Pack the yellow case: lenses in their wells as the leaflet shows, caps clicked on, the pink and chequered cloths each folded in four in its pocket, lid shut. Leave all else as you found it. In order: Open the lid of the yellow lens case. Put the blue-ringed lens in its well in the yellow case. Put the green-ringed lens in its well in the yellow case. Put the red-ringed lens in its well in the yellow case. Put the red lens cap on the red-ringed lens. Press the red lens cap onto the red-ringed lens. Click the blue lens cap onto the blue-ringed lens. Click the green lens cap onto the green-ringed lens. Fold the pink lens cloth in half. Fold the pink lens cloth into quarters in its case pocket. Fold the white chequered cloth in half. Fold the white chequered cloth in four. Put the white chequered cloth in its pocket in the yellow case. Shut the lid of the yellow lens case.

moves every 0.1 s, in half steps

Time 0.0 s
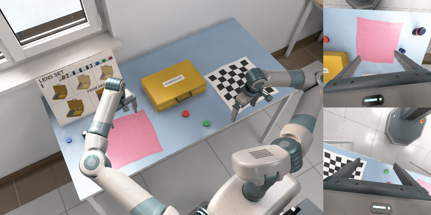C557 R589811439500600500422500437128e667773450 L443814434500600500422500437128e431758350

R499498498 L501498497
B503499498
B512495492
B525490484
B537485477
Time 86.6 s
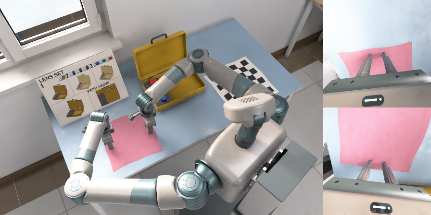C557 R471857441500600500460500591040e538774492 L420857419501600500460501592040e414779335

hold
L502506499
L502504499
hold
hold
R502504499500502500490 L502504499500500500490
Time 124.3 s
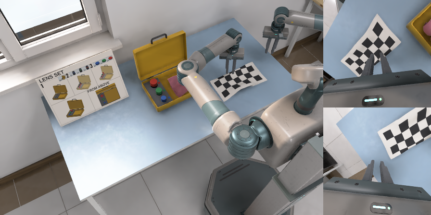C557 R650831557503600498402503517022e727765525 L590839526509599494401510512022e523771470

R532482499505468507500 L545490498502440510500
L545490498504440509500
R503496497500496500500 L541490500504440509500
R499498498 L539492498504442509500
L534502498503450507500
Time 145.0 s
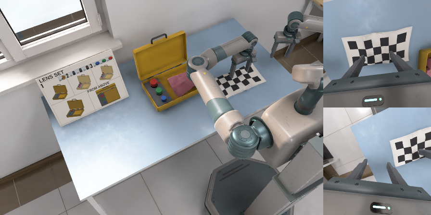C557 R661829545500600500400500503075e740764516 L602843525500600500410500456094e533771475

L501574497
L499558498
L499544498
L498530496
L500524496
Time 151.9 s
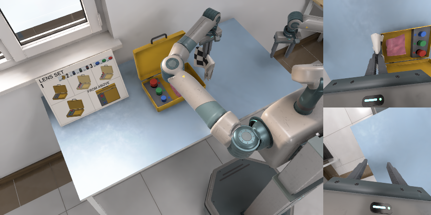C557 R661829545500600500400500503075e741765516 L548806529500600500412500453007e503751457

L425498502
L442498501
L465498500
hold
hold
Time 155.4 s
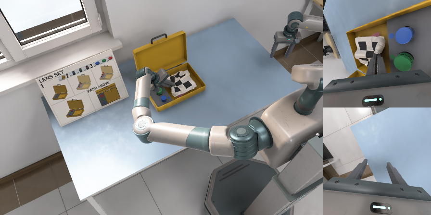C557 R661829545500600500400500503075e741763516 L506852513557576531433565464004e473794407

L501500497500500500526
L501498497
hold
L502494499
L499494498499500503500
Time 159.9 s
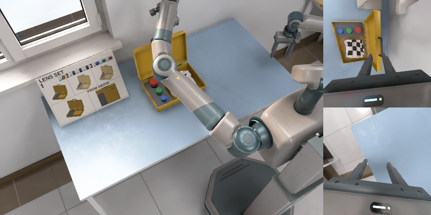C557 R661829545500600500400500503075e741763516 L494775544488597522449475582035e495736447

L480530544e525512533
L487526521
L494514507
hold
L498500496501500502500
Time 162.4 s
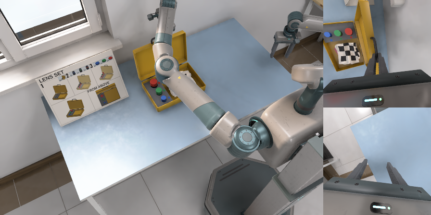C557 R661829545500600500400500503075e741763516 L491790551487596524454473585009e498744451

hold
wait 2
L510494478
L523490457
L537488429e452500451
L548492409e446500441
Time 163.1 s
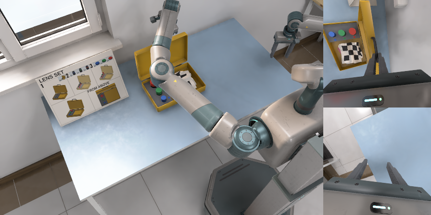C557 R660829545500600500400500503075e741763516 L495789544486596525455471584010e493744446

L555498395e444500433
L561508389e446508432
L562520386e453512438
L562530386e456518439
L560542391
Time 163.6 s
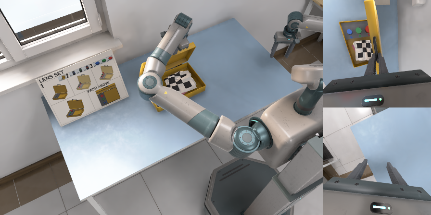C557 R660829545500600500400500503075e741763516 L507792521486596525454471584010e480745430

L557552395
L555564400
L553574405
L549584413
L545592419
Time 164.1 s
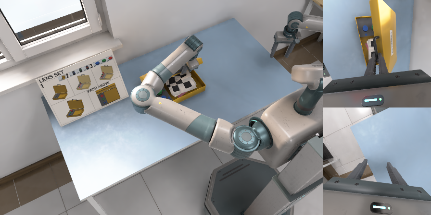C557 R660829545500600500400500503075e741763516 L519809498486596525454471584010e473755418

L541600428e485552476
L536606437e490552482
L530610448
L525608457
L519598468
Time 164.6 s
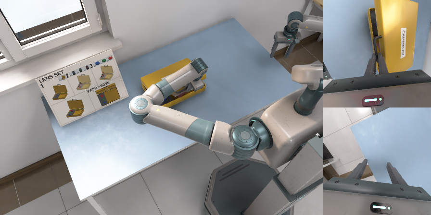C557 R660829545500600500400500503075e741763516 L525830488487596525454472584010e471765415

L514582477
L509560485
L507540491
L504526494
L505520496
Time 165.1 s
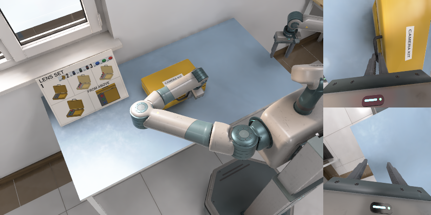C557 R660829545500600500400500503075e741763516 L526842486487596525454472584009e471773414

L503518497
L504520498
L504522498
L504522498
hold
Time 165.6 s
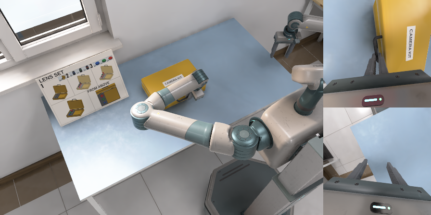C557 R661829545500600500400500503075e741763516 L526844486486596525454471584009e471775414

hold
hold
L504504494497502497514
L505482491
L506444489e496462500
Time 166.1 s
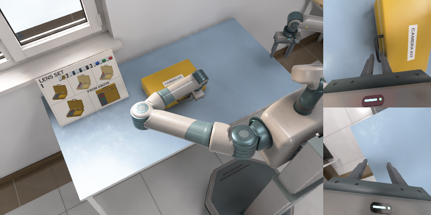C557 R660829545500600500400500503075e741763516 L527844485487596524454473584023e471775414

L506410484
L506390484
L504386489
L502396495
L501416497
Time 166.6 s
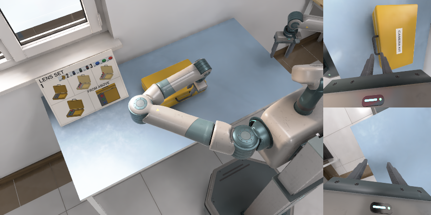C557 R661829545500600500400500503075e741763516 L528822483487596524454472585023e470762414

L499446498
hold
hold
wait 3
L499500498
L500500500
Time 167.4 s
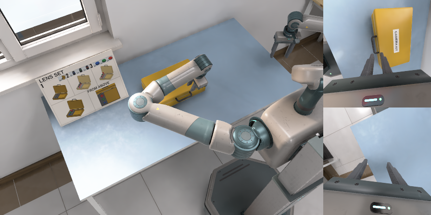C557 R661829545500600500400500503075e741763516 L528817483487596524454473585023e471758414

hold
hold
hold
hold
hold
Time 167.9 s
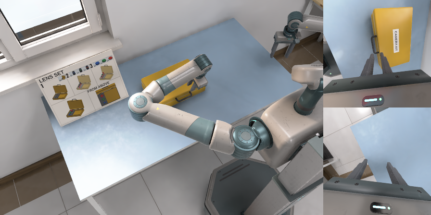C557 R661829545500600500400500503075e741763516 L528817483487596524454473585023e471758414

hold
hold
hold
hold
hold
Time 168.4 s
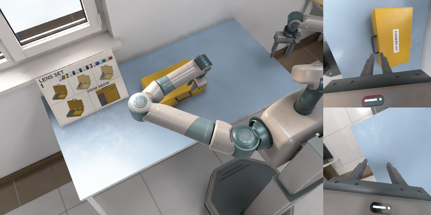C557 R661829545500600500400500503075e741763516 L528817483487596524454473585023e471758414

done
